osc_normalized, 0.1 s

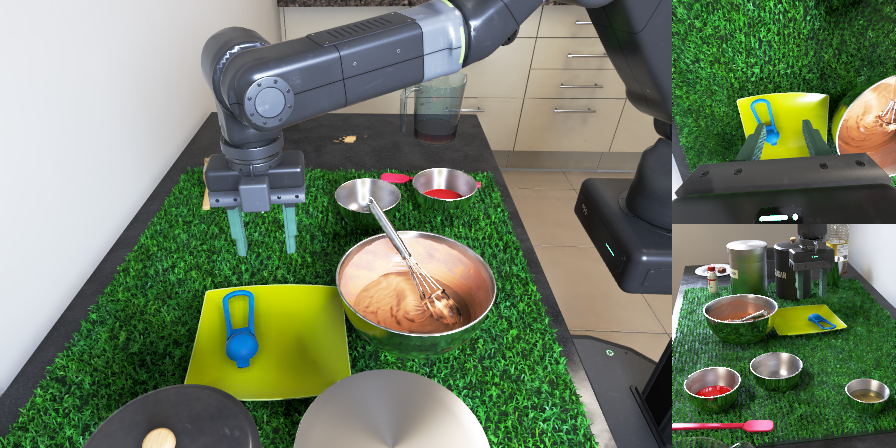R 722 264 132, -1 -1 -100, -99 -13 1, 52. Camera 588 759 509, 7 -82 -57, -100 -7 -2

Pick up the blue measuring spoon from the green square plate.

[0.053, 0.077, -0.083, -0.002, 0.010, 0.062, 0.06]
